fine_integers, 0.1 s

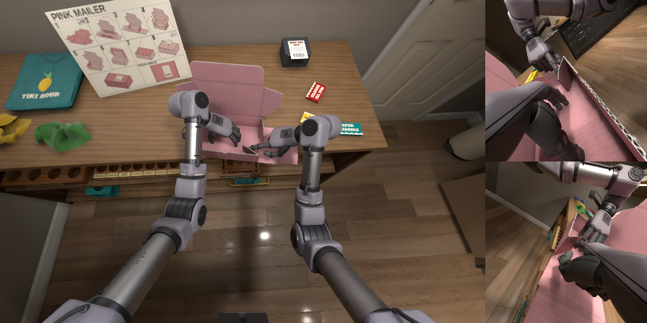R 510 -120 878, 2 7 -100, 18 98 7, 0, tips 41 83 84, 30 143 97, 5 40 64, -11 38 59, -27 36 55. L 554 75 877, -2 -1 -100, 6 100 -1, 79, tips 15 0 125, 25 -94 126, 5 -94 125, -15 -94 122, -38 -93 108. Base. Head 0 69. Camera 217 1 1526, 36 0 -93, 0 -100 0
50967,-12030,87840,2798,31181,1137,0,4145,8319,8430,3029,14318,9707,500,4028,6397,-1123,3758,5863,-2680,3601,5463,55374,7509,87715,-999,-31217,205,7908,1503,-2,12462,2479,-9394,12572,500,-9426,12547,-1504,-9438,12153,-3776,-9309,10757,0,0,0,11,11986

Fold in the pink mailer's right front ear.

49463,-10635,87639,2794,31192,1107,0,4147,8324,8433,3129,14918,8907,500,3991,6364,-1131,3708,5865,-2696,3623,5486,55086,7533,86552,-831,-31069,-281,8157,1483,-51,12488,2465,-9350,12501,500,-9937,12783,-1523,-9452,12152,-3735,-9317,10795,3,21,4,6,11984
